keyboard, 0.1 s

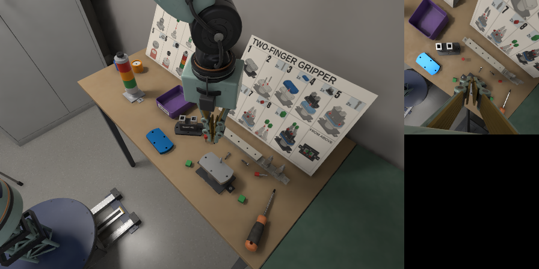R 27 532 396, 3 100 3, 96 -3 -28, 4. Base. Camera 687, -1 80 60, 100 1 0

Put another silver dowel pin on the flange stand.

> a2 f8 s19 x4
